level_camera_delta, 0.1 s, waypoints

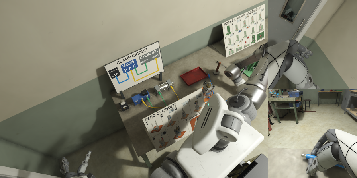R 677 1161 670, 54 83 11, 20 1 -98, 0, tips 18 39 121, 19 62 122, 7 48 68, -11 46 61. L -405 758 164, -25 32 91, 96 0 27, 104, tips 9 10 133, 25 -112 135, 6 -113 135, -11 -113 131. Base. Camera 1990, -14 82 56, 99 17 0

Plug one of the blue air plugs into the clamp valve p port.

R497479501499501500500t500508498i501493497m500501498r499501498 L499500499500500500500m500500500 B500500500
